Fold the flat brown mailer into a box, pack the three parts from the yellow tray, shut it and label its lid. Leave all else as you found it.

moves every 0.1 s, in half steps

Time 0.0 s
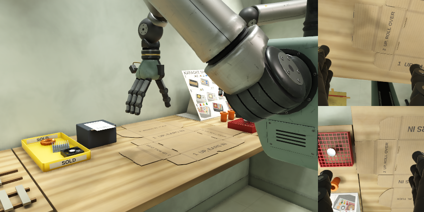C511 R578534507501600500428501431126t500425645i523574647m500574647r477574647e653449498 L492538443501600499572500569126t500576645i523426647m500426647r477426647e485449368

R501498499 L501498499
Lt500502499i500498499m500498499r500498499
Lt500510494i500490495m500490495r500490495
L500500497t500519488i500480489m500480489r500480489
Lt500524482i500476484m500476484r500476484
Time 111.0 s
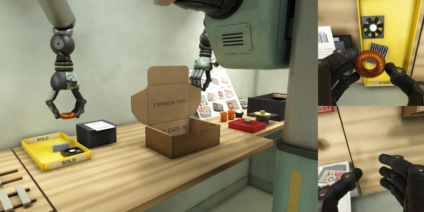C511 R548534544487599491421484440027t500476645i523521646m500521646r477522647e628440550 L418547456499600500418499443049t500532644i523471646m500465646r477475646e434450388

L613498434e506504429
L612498427
L605500423
L600500414499498499500
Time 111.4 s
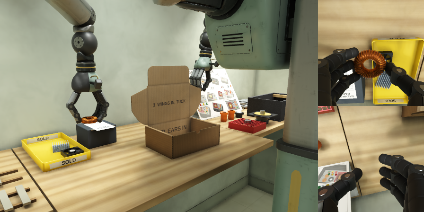C511 R548534544487599491421484440027t500476645i523521646m500521646r477522647e628440550 L444547439499600500418500443049t500532644i523471646m500465646r477475646e436453371

L595500408
L591500406496498493500
L593500415492498485500
L600502449484498474500e499498501
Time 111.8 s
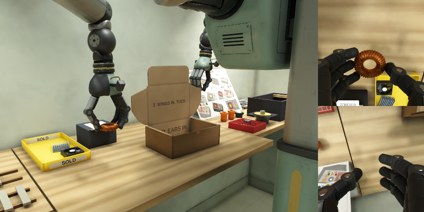C511 R548534544487599491421485440027t500476645i523521646m500521646r477522647e628440550 L464547420506600497419503441049t500532644i523471646m500465646r477475646e441457355

L607502492477498466500e475480574
L603500541475500479500e455476644
L599500572479502495500e462476692
L598500584485502508500e482482712
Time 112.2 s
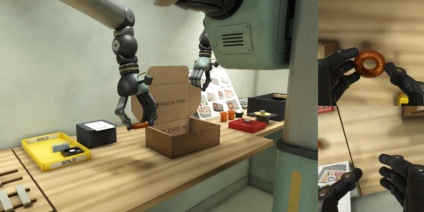C511 R548534544487599491421485440027t500476645i523521646m500521646r477522647e628440550 L486548429517597481420502440049t500532644i523471646m500465646r477475646e434453382

L597500582492502515500e510482713
L601500584503500519500e537480704
L601500584512500519500e561482688
L599498585523500514500e576466658
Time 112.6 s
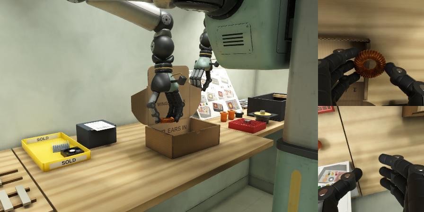C511 R548534544487599491421485440027t500476645i523521646m500521646r477522647e628440550 L507548447504599484420493441049t500532644i523471646m500465646r477475646e441449426

L597500582532500511500e582470634
L590512578527498505500e583498611
L585528572514498501500e574526593
L553558549e550552560
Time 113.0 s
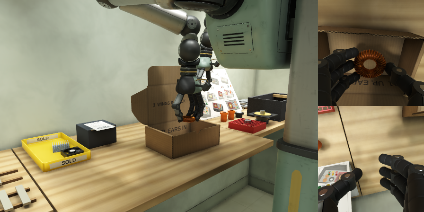C511 R549534544487599491421484440027t500476645i523521646m500521646r477522647e628440550 L526552464500600499420499440049t500532644i523471646m500465646r477475646e459447452

L523584522503500500500t500488498r500503499e524572532
L503594503e508574515
L497592497e497580500
L497572497e496570493
